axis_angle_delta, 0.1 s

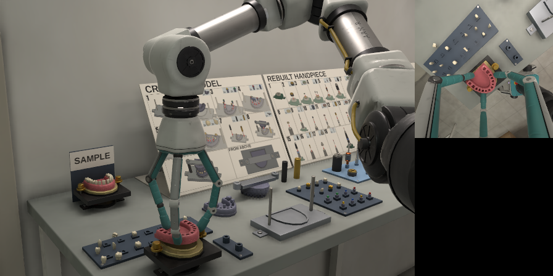R 386 -343 70, 0 0 -100, -77 63 0, 54, tips 0 -33 198, 30 16 198, -30 16 199. Base. Camera 390 366 417, -6 -97 -25, -100 6 1

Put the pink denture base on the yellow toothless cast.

position: -0.1 0.3 -0.4; rotation: -0.33 -0.47 -0.82 4.1; gripper: 3.9; thumb: 0.0 0.6 -0.1; index: -1.1 -0.5 -0.2; middle: 1.1 -0.6 -0.2
